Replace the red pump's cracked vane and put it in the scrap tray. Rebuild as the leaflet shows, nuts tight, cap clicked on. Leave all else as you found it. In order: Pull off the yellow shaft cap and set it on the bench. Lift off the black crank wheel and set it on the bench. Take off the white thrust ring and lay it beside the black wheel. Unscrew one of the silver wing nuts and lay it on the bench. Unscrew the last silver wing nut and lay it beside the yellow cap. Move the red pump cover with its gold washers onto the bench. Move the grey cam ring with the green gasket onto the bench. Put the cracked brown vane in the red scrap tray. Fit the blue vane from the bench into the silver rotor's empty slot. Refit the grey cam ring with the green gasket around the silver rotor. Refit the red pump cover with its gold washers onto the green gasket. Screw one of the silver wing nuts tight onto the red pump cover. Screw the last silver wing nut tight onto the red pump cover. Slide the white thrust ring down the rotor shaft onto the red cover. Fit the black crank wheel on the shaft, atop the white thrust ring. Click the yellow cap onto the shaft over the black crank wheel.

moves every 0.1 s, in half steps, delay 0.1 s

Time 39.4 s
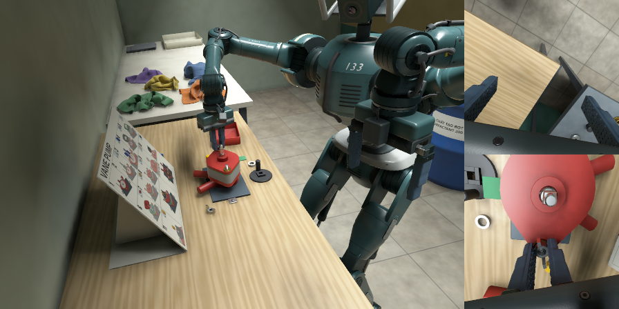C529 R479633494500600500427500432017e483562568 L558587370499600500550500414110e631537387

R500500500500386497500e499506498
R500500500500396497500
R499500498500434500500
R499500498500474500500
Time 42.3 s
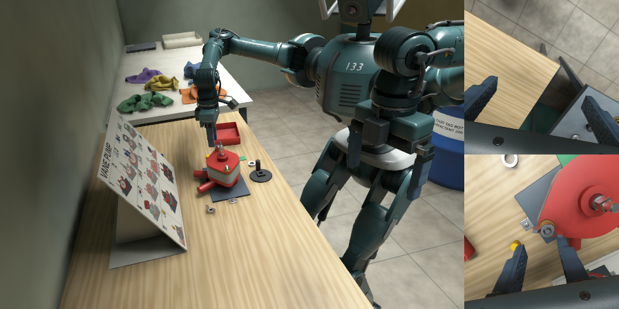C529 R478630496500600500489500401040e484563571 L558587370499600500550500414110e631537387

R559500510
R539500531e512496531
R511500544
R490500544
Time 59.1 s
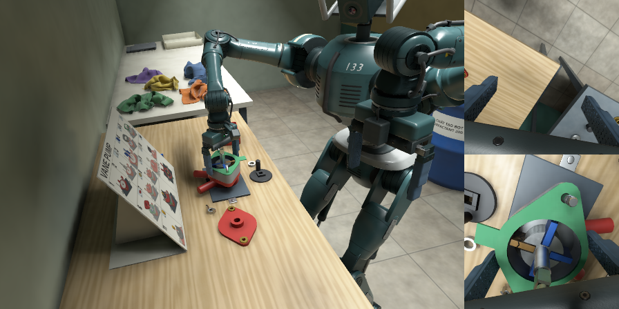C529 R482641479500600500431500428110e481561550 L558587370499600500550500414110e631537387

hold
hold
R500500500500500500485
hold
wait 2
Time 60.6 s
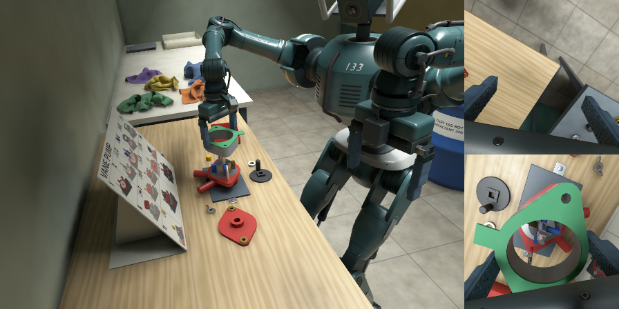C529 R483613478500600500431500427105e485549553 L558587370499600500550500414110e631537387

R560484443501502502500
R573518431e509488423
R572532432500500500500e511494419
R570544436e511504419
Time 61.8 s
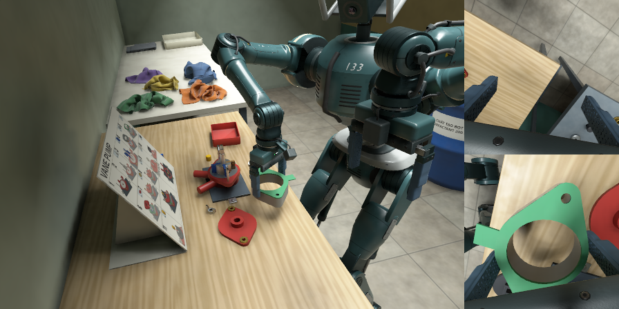C529 R518646446500600501431501428105e492561510 L558587370499600500550500414110e631537387

R505550497
R500524500
hold
hold
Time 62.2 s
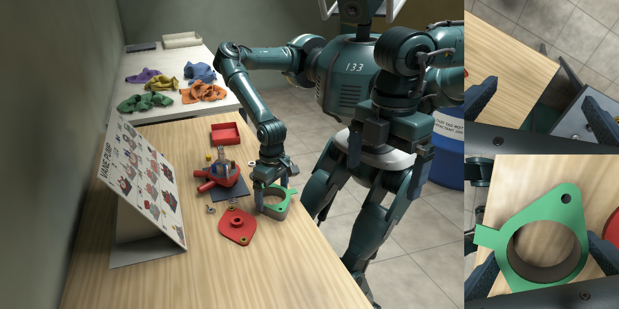C529 R518653446500600501431501427105e493564508 L558587370499600500550500414110e631537387

R500502500500500500510
hold
R500496500
R500462500
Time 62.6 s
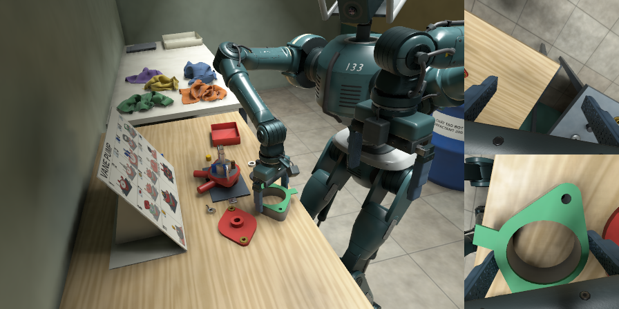C529 R518653446500600501431501427110e493564508 L558587370499600500550500414110e631537387

R496426505500496500460
R480418527500478500460
R461430552500460500460
R448444569502446499460
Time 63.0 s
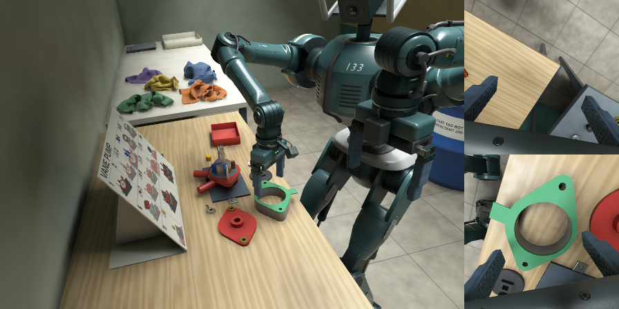C529 R514638451500600500443500418092e490556517 L558587370499600500550500414110e631538387

R443452575502436499460
R441458579502430499460e475488599
R439466580502430499460e480494600
R438476581502434499460e485504599
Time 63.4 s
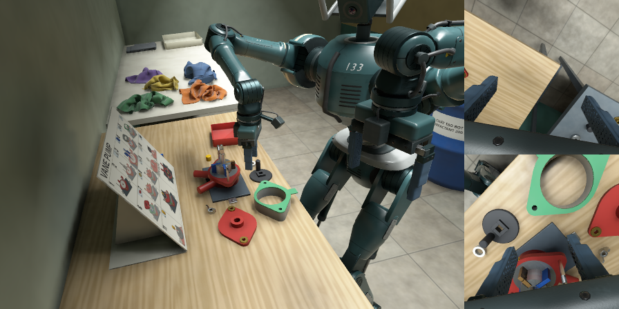C529 R502628467500600500488500401056e484554538 L558587370499600500550500414110e631537387

R439490580502440499466e490512593
R454528560502456499500
R472564537502472499500
R489574515502486499500
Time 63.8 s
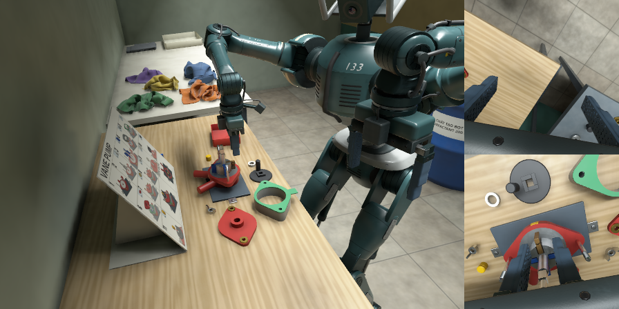C529 R492633480500600500521500402022e482559552 L558587371499600500550500414110e631537387

R496560505501494502478
R501532502
R502510499
hold
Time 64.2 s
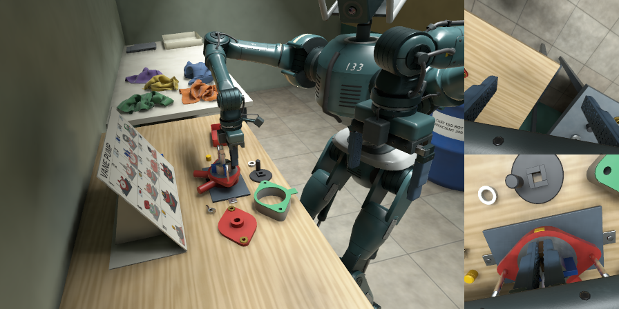C529 R491641481500600500523501403007e481563551 L558587370499600500550500414110e631537387

hold
hold
R500466500
R498432501
R499408506499502498500e513456522
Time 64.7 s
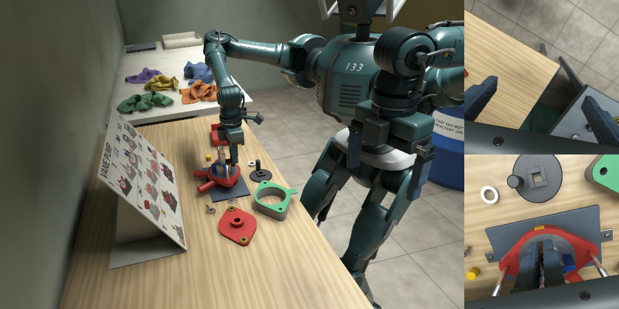C529 R491634481500600500523500403007e482560553 L558587370499600500550500414110e631537387

R500410517500504500500
R499444550500506500500
R495486587500510500500
R495512607502514499500
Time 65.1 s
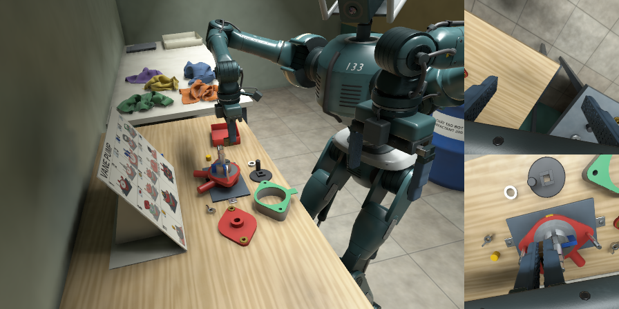C529 R491622491500600500519500402007e485556565 L558587370499600500550500414110e631537387

R494518609502518499500
R495522607502518499500e536528607
R497524606500518500500
R497524606500520500500
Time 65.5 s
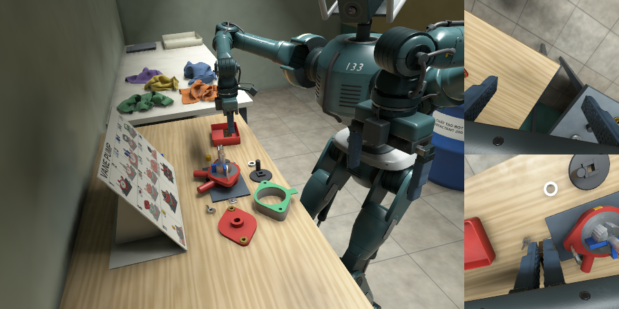C529 R489627514500600500506500400007e492562588 L558587370499600500550500414110e631537387

R497526606502520499500
R495528604502520499500
R495528604502518499500
R495530604503518500500
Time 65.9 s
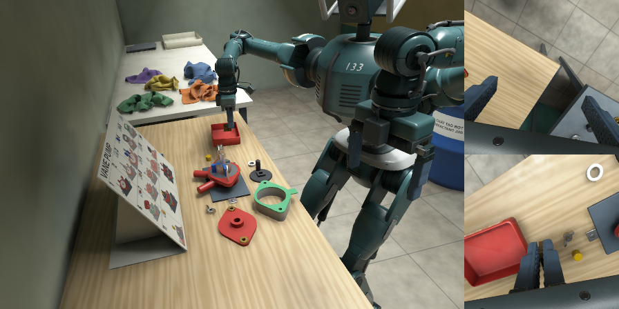C529 R488632536500600499492499400007e508576609 L558587370499600500550500414110e631537387

R496534601501516502500
R496540594500514500500
R495540580502510499500e576548534
R496526547503506500500e543530516
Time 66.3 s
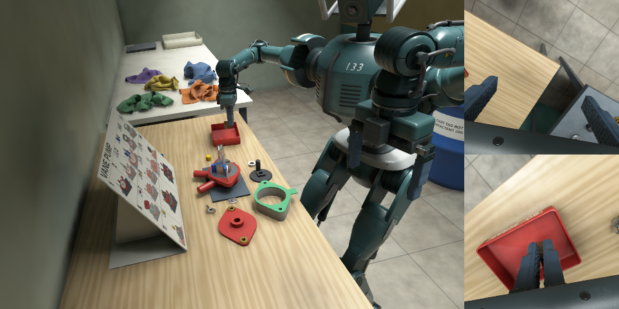C529 R488640555500600500482500402007e526588620 L558587371499600500550500414110e631537387

R497508517
hold
R500500500
R500504500
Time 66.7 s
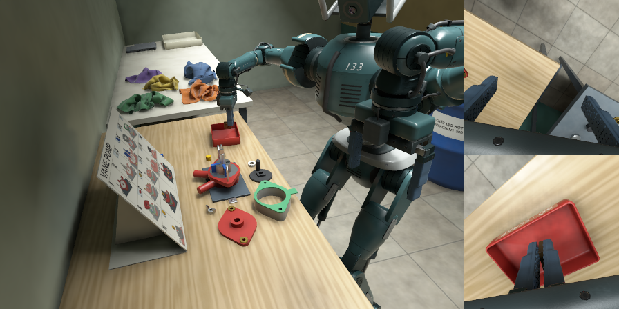C529 R487641557500600500480500402007e528590620 L558587370499600500550500414110e631537387

R500522500
R500542500
R500548500
R500540500e496486501
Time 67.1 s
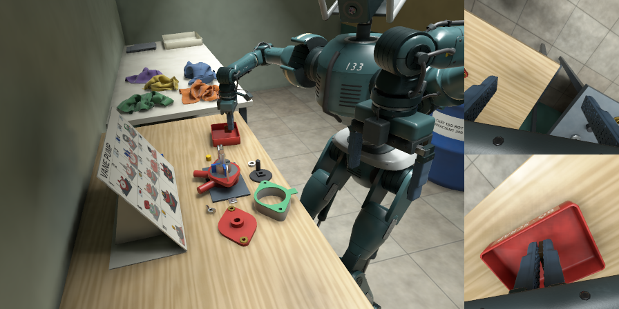C529 R487648557500600501481501402007e528589620 L558587370499600500550500414110e631537387

R500524500
R500512500
hold
hold
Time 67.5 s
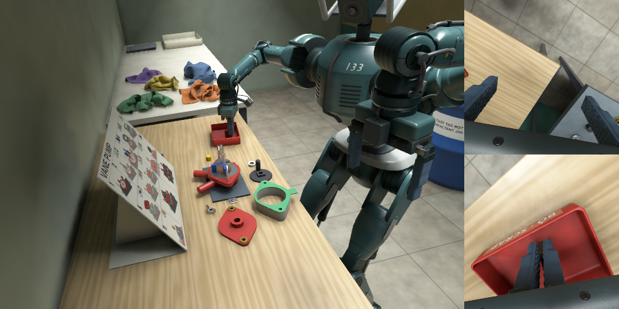C529 R487651557500600500480500402007e527587620 L558587370499600500550500414110e631537387

hold
R500500500
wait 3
R500500500500500500515
hold
hold
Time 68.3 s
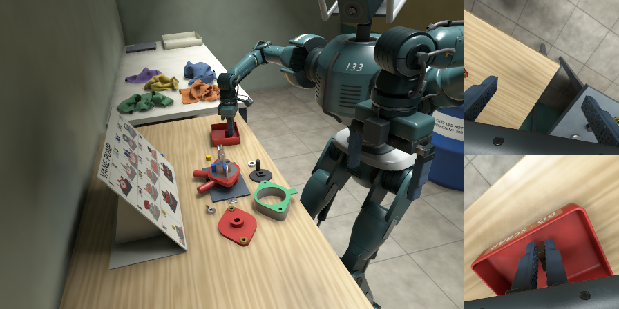C529 R487651557500600500480500402020e527587620 L558587370499600500550500414110e631537387

hold
R497488500
R492456496500498500500
R478436486500494500500
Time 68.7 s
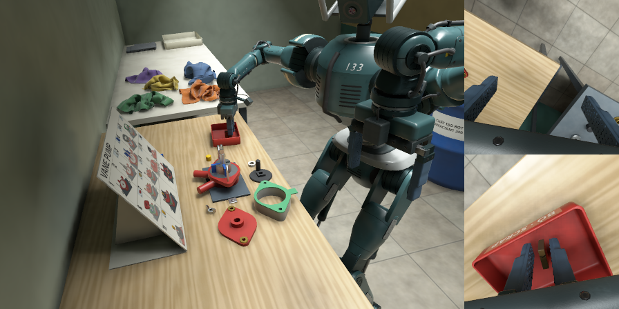C529 R487648557500600500481500402022e527587620 L558587370499600500550500414110e631537387

R449448470500488500500
R423472457500484500500
R412490449500480497500
R411496448500478500500
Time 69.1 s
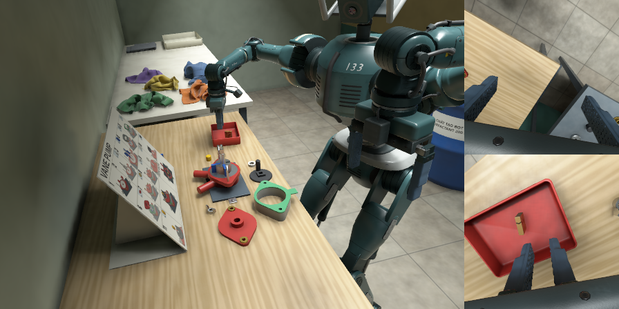C529 R473640549501600500492500400022e512580612 L558587370499600500550500414110e631537387

R410500449500476500500
R411504451500476500500e431460431
R410506449498474501500e435466426
R408504450500474503500
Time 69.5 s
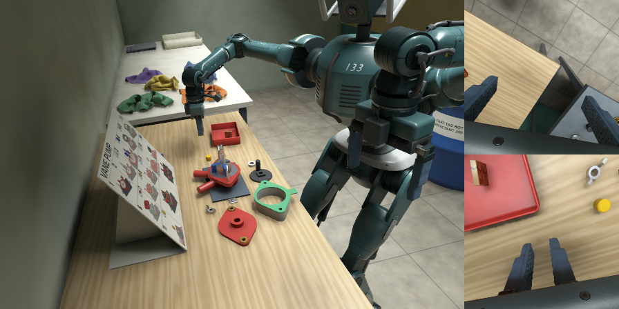C529 R454640538501600500510500400022e497572598 L558587370499600500550500414110e631538387

R412510449501476502500
R410514449501476502500
R411516451498478501500
R415518453498480501500
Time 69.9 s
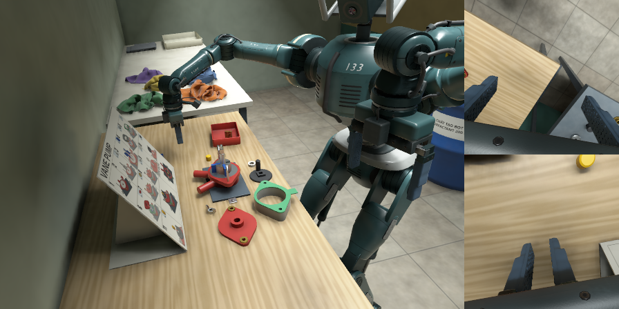C529 R435643527501600500527500404022e486572579 L558587370499600500550500414110e631537387

R427524459501484502500
R445526468501488502500
R472516485
hold
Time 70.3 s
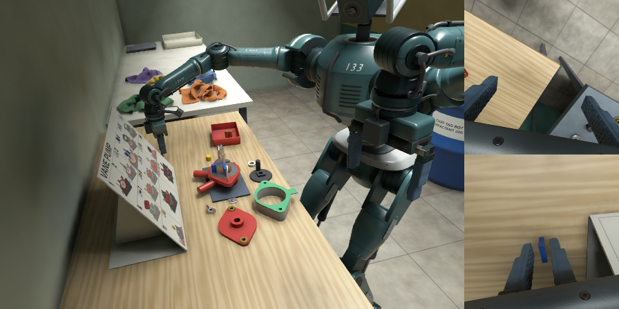C529 R424647520501600500536500407022e481575565 L558587370499600500550500414110e631537387

hold
hold
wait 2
R500500503
hold
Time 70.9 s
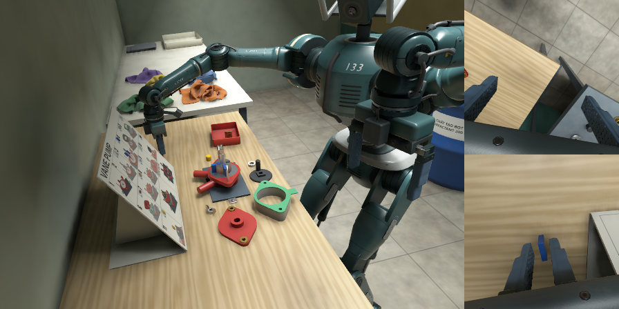C529 R424647520500600500535500406022e481575566 L558587370499600500550500414110e631537387

R498500501
hold
hold
R500456500e503476505
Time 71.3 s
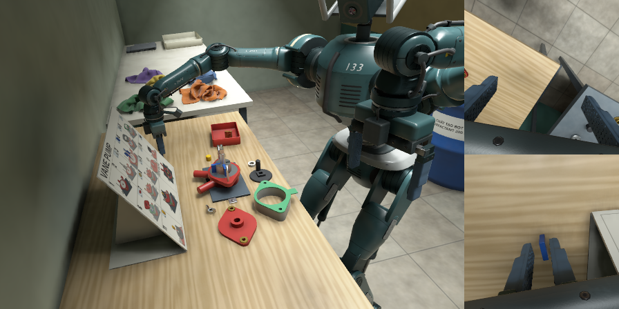C529 R423647520500600500535500406022e481575565 L558587370499600500550500414110e631537387

R500412500e507454507
R500384500
R502390499500504500500
R499402498500524500500
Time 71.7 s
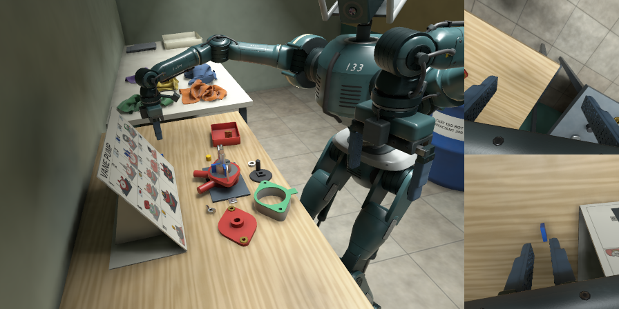C529 R423626520500600500534500406022e482566567 L558587370499600500550500414110e631538387

R500424500500546500500
R497452500500576500500
R496474498500598500500
R494486499500608500500
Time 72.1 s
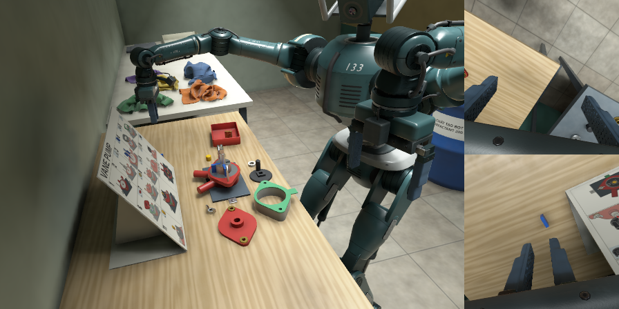C529 R423614520500600500475500403022e483562565 L558587370499600500550500414110e631538387

R493488497501608502500e501486487
R490492497501610502500e501486484
R489494495500610503500e498490484
R488498496498612501500e498496484
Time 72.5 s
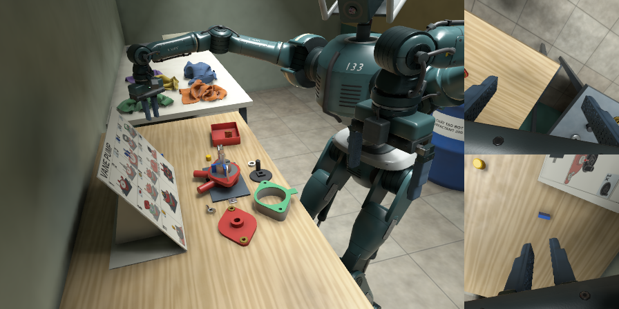C529 R421613520500600500418500442022e483559562 L558587370499600500550500414110e631537387

R489500495498610501500
R490502497501610502500
R490506497501610502500
R490510497501612502500
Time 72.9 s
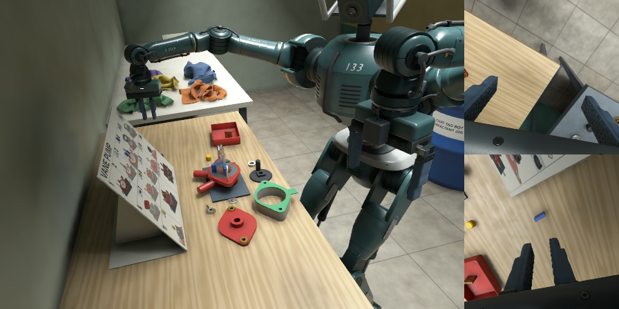C529 R419613519500600500402500518022e483559559 L558587370499600500550500414110e631537387

R492512499500610500500
R494514499498610501500
R494520499500606503500
R497542500501582502500
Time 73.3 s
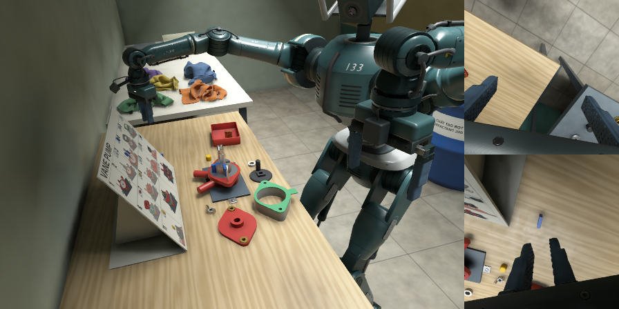C529 R418616518500600500444500583022e482560557 L558587370499600500550500414110e631537387

R500570500500554500500
R500596500500528500500
R500608500
R500606500
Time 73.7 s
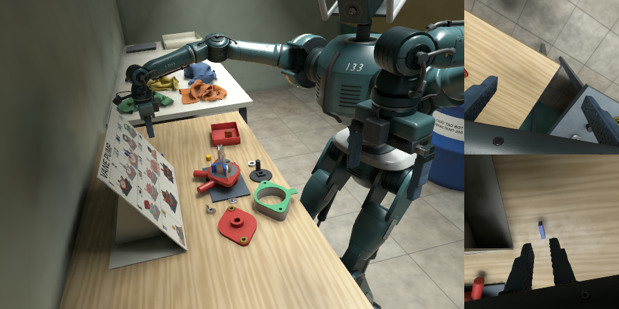C529 R417635518501600500467500595022e480568557 L558587370499600500550500414110e631537387

R500592500
R500554500
R500518500
R500500500
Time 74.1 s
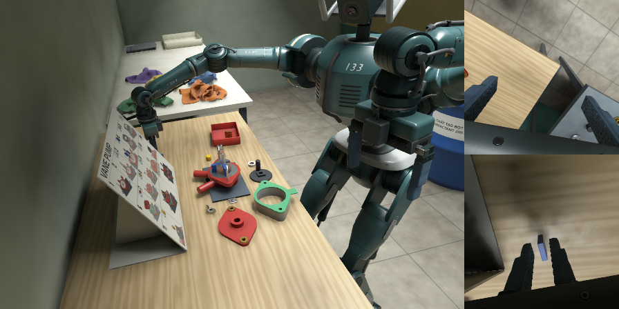C529 R417647518500600500467500594022e480574556 L558587370499600500550500414110e631537387

hold
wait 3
R500498497
hold
hold
